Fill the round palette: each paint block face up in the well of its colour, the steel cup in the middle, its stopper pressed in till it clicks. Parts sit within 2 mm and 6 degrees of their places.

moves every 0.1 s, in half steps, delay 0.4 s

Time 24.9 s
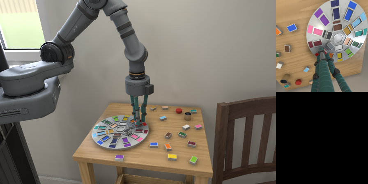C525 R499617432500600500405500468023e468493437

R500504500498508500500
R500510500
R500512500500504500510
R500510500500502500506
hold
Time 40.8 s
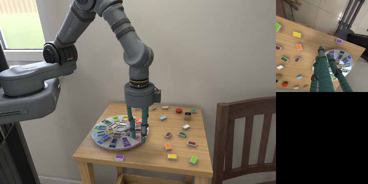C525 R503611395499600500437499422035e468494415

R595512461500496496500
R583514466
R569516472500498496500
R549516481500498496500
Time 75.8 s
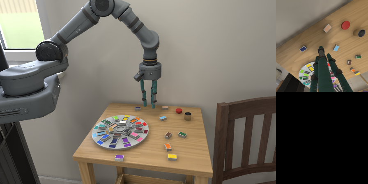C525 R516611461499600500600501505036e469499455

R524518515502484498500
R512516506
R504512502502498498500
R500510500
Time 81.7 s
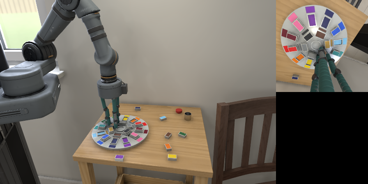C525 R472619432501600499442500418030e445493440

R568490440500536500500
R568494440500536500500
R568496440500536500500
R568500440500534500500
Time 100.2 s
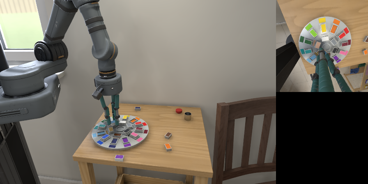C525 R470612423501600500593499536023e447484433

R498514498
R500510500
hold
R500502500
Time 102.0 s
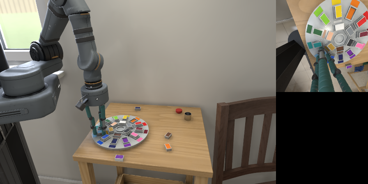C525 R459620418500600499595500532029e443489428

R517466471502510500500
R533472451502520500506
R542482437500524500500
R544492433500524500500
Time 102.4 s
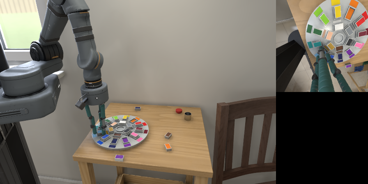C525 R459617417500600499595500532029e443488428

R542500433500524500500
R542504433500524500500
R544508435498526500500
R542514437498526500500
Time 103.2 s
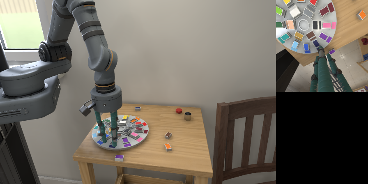C525 R475613392499600500600501500035e450489416

hold
R500502500500502500500
hold
hold
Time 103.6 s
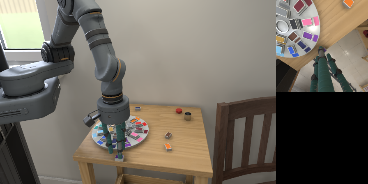C525 R481618383500600500599500486035e456495408

R500516500e496514502
R498528500500498500485e502522496
R498522500
R502510500
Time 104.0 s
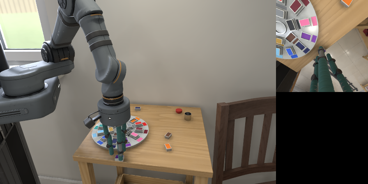C525 R481618383500600500599500484035e457496407

hold
hold
hold
R500500500500500500496
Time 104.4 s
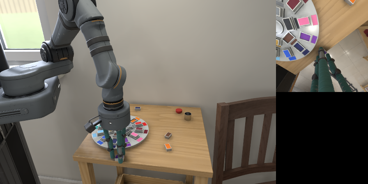C525 R481623383500600500599500485026e457499406

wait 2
R500486500
R500470502500506500500
R502458514500526500500
R505458528500548500500
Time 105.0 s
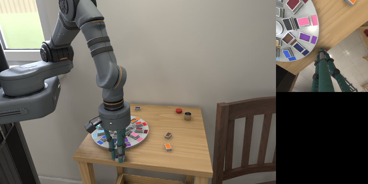C525 R481623383500600500599500485023e457500406

R507466540500558500500
R509476546500560500500
R509484552500560500500
R512494554500560500500
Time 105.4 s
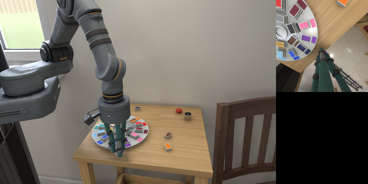C525 R481616385500600500596500472023e455496409

R512504554500562500500
R509514550502560500500
R507520536502556500500
R507520522500548500500
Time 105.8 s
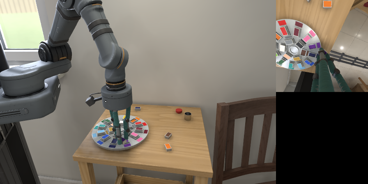C525 R483611395500600499574499433023e453491417

R502518510500528500500
R500514502500510500500
R500508500
R500504498
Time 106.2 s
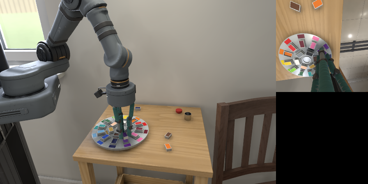C525 R485614405500600500540500408023e455492423

R500502500
R500502500
hold
hold
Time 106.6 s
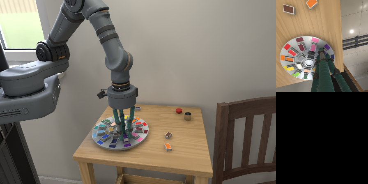C525 R485617405500600500532500405023e456494423

R500500500500496498500
R500504502500492498500
R500510502
R500514500500498502510
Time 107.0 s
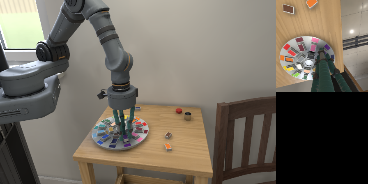C525 R485617405500600500532500405023e457494423

R500508498500500500506
hold
hold
hold
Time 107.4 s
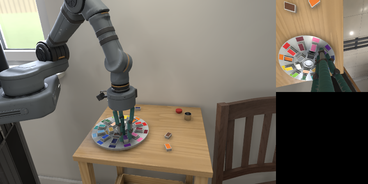C525 R485619406500600500535500406023e457495423

hold
hold
hold
R502486500
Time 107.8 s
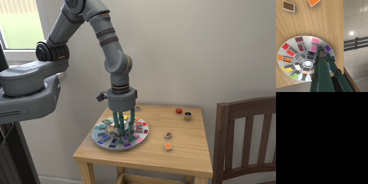C525 R485619406501600500535500406031e457496422

R510472498
R534466493500504500500
R560472486500508502506
R574482482500510502500
R580492482500510500500
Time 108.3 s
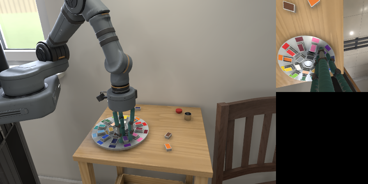C525 R485618405501600500535500406029e457495423

R580500482500508498500e544532489
R580504482500508498500e546536487
R580510482500508498500e552540483
R577514480500510498500
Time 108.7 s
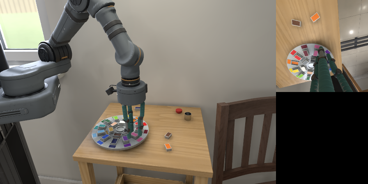C525 R494612404500600500532500405034e461494423

R568520482500510498500
R556522486500508498500
R536522493500506498500
R518518495
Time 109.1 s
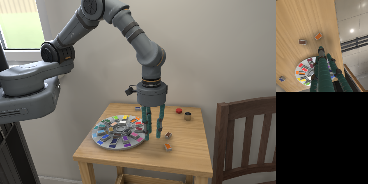C525 R513613399499600500525500403035e472502420

R506508498
R502502500
R500500500500500498500
hold
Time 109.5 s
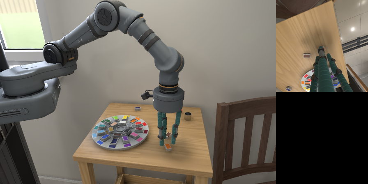C525 R525617396499600500519500402035e481510416

R500502500
R500516500
R500528500500500500485
R500522500
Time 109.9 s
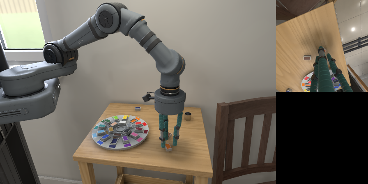C525 R526618396500600500518500402035e481511416

R500508500
hold
hold
hold
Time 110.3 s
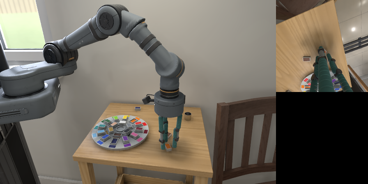C525 R526622396500600500518500402034e482512415

R500486502500500500496
R496470506500502500500
R481460525500516500500
R465460545500528500500
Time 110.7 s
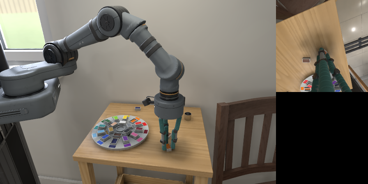C525 R526623396500600500518500402023e482513415

R456466561500534502500
R450476567500536502500
R448486570500536502500
R446490572500534502500
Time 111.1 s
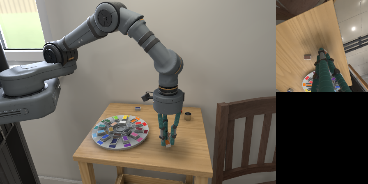C525 R524617398501600500513500401023e480509418

R448494572500534502500
R448498572500536502500e455486549
R448502572500536502500
R448506570500534500500
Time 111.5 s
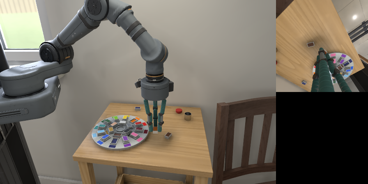C525 R514612412501600500487500401023e470501428

R452510563500534500500
R458514555500536502500
R471516541500534502500
R483518525502528500500
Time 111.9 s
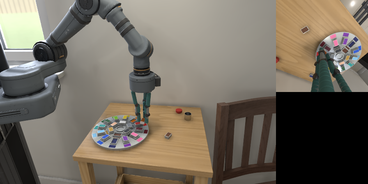C525 R503611428500600500462500408023e460497439

R492516510502516500500
R498512502
R502508500
R502506500
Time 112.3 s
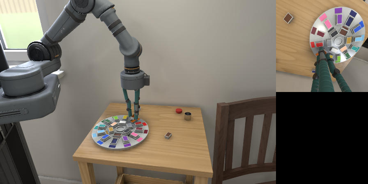C525 R494614440500600499439500420023e455496446

hold
hold
hold
R500508500500502500500
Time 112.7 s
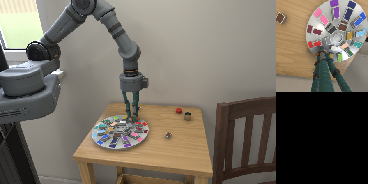C525 R493617441500600500434500425023e455497446

R500516500500502500510
R500514500500502500506
hold
hold
hold
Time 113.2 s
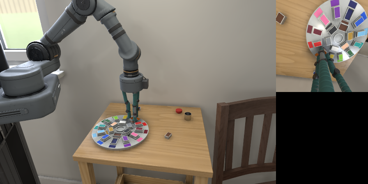C525 R493617441500600500434500425023e456498446

hold
R502486498
R508470494
R527464479
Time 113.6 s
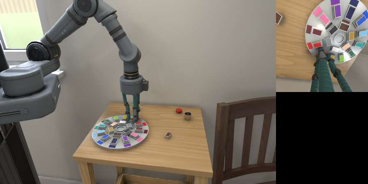C525 R493619441500600500433500426029e457499446

R549470465500502500507
R563480454
R569488450500502500500
R569494448500502500500
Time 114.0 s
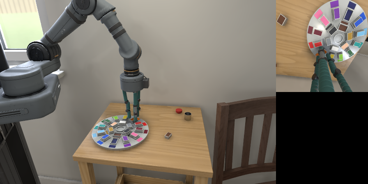C525 R494616441500600500433500426029e456497446

R569500448500502500500
R569506448
R569510450500502498500
R563514454
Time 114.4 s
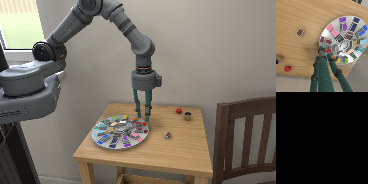C525 R508611430500600500432500427036e462498441

R555518460500502498500e539538471
R537520471e527536479
R522520483500502498500
R510516494
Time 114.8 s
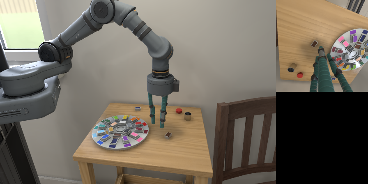C525 R521612420499600500431500428036e474504433

R502514500
R500508500
R500506500
hold
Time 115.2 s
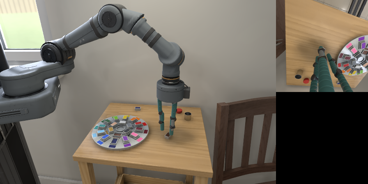C525 R529617414499600500430500429036e481511428

hold
hold
R500514502
R500528502500500500484
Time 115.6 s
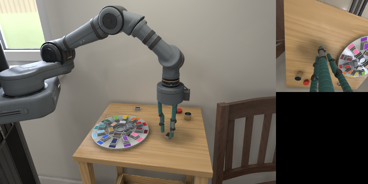C525 R530618414500600500430500429036e481513427

R500524502
hold
hold
R500500498
hold
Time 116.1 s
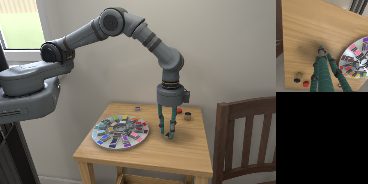C525 R530622414500600500430500429036e482515427

hold
hold
hold
R498484500
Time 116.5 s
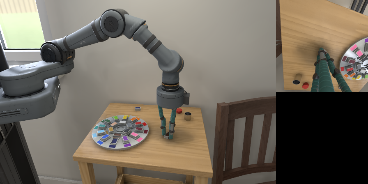C525 R530623414500600500430500429024e482515427

R492470500500504500500
R468460501500522500500
R442458502500542502500
R416464502500552502500
R400474501500552502500
